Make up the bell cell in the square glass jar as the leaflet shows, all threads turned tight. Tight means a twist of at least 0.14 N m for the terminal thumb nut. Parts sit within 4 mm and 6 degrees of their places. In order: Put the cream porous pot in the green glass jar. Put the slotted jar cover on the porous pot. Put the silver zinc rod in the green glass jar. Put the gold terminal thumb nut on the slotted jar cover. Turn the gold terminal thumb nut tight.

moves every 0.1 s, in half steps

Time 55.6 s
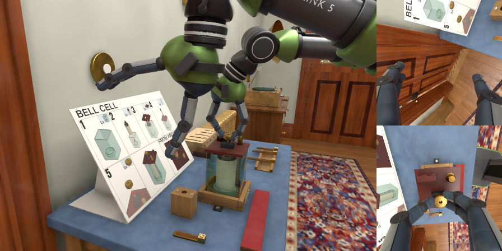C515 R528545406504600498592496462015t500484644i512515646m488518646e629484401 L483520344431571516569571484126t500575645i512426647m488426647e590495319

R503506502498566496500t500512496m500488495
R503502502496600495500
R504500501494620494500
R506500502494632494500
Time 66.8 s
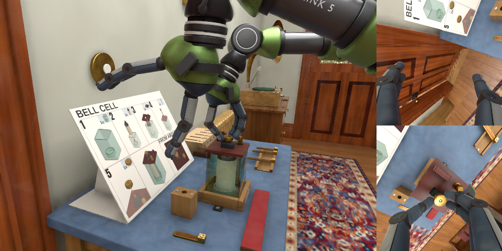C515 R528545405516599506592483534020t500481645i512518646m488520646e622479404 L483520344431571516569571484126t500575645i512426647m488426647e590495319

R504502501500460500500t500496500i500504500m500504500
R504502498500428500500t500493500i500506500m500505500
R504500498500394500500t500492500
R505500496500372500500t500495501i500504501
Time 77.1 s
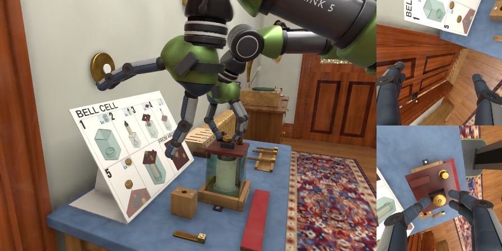C515 R528546405516598491585482451035t500473645i512526646m488526647e621478402 L483520344431571516569571484126t500575645i512426647m488426647e590495319

R500500500501464503500
hold
hold
hold
R504500501500502500500t500504500i500496500m500495500
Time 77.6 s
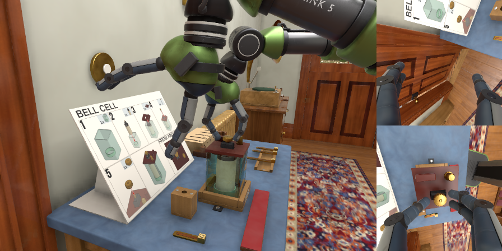C515 R528546405516599494592483465035t500473645i512526646m488526647e622479402 L483520344431571516569571484126t500575645i512426647m488426647e590495319

R503500499t500510500i500490500
R503502499500504500500t500505500i500494500m500494500
Rt500505500i500495500m500494500
R503502499498506499500t500503500i500496500m500494500
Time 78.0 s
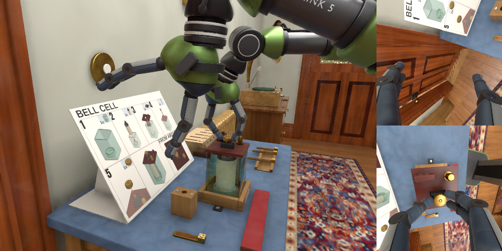C515 R528546405516599494591483463022t500480645i512519647m488520647e621479402 L483520345431571516569571484126t500575645i512426647m488426647e590495319

R503500499500508500500t500507498i500495499m500496499
R503500499500512500500t500514494i500490496m500491496
R504500501499520502500t500517493i500487495m500488495
R503500502500546500500t500514494i500489496m500489496
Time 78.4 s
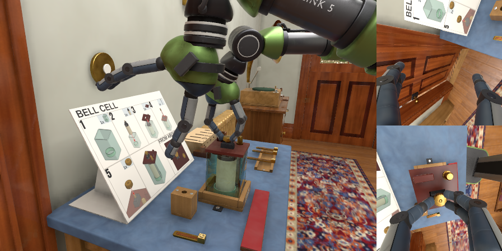C515 R528546405516599493589483457016t500483644i512517646m488517646e621479402 L483520345431571516569571484126t500575645i512426647m488426647e590495319

R505500503500576500500t500514495i500488496m500489496
R506498502500606500500
R508498503500628500500m500488496
R508500503500640500500
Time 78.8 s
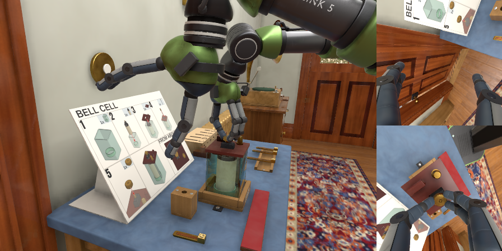C515 R529546405509598485551482416016t500483645i512516646m488517646e619477401 L483520345431571516569571484126t500575645i512426647m488426647e590495319

R508500503501644498500
R506500502501644498500
R507500500501646498500t500513495i500489496m500490496
R507500500501646498500i500490496
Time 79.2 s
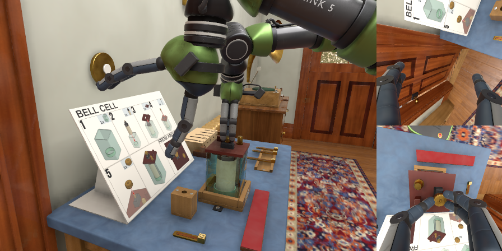C515 R529546405494598483468482407016t500483645i512516646m488517646e612470400 L483520344431571516569571484126t500575645i512426647m488426647e590495319

R508498498499646497500
R507498497498646499500
R507500497498646499500
R505500496498646499500
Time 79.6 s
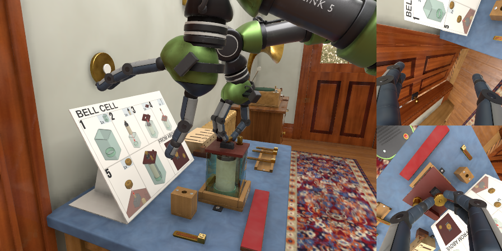C515 R529546405483598495408482466016t500483645i512516646m488517646e606464402 L483520344431571516569571484126t500575645i512426647m488426647e590495319

R505498496498646499500
R502500497497646498500
R502500497496646499500
R499500497497646501500
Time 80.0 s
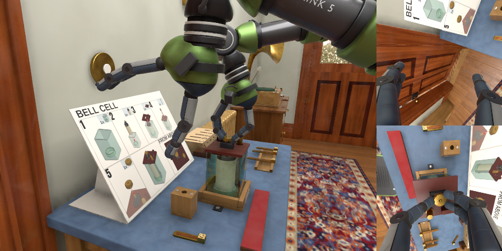C515 R529546404485598510415482549016t500483645i512516646m488517646e605463405 L483520344431571516569571484126t500575645i512426647m488426647e590495319

R499500497497646501500
R498500499497646501500
R500500500498646503500
R499500502498646503500
